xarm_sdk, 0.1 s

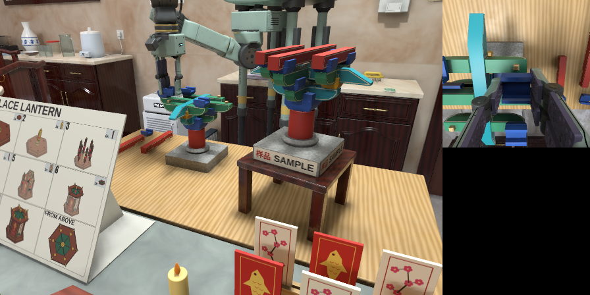R 753 191 238, 0 0 -100, 37 -93 0, 33. Base. Camera 1240 943 421, -62 -68 -39, -74 68 -2
arm.set_servo_cartesian([752.6, 191.4, 237.6, 179.9, 0.0, 21.7])
arm.set_gripper_position(232)
base.move(0.0, 0.0, 0.0)

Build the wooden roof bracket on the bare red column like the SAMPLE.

arm.set_servo_cartesian([761.2, 194.6, 236.2, 179.9, 0.0, 21.8])
arm.set_gripper_position(172)
base.move(0.2, 0.0, 0.0)
